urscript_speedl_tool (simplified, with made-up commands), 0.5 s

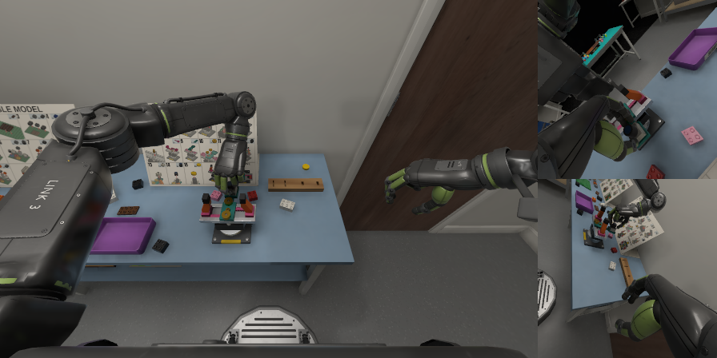R 306 361 243, 1 100 1, -77 0 64, 37, tips 15 21 124, 24 73 126, 6 73 125, -10 40 66, -21 39 60. L -116 438 362, 0 100 -2, 27 1 96, 27, tips 15 -25 124, 24 -68 125, 6 -68 125, -9 -42 59, -22 -41 54. Base. Head 0 49. Camera 1403, 0 75 66, 100 0 0

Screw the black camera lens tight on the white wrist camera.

right: speedl(in_tool([0.000, 0.001, 0.000, 0.00, 0.00, 0.00]), a=5)
right: rq_move(156)
right: set_thumb([0.000, 0.000, 0.000])
right: set_index([0.000, 0.000, 0.000])
right: set_middle([0.000, 0.000, 0.000])
right: set_ring([0.000, 0.000, 0.000])
right: set_little([0.000, 0.000, 0.000])
left: speedl(in_tool([0.001, 0.000, 0.000, -0.02, -0.01, -1.35]), a=5)
left: rq_move(176)
left: set_thumb([0.000, 0.002, 0.000])
left: set_index([0.000, -0.002, 0.000])
left: set_middle([0.000, 0.000, 0.000])
left: set_ring([0.000, 0.001, 0.007])
left: set_little([0.000, 0.000, 0.006])
set_base([0.000, 0.000, 0.000])
set_head([0.00, 0.00])
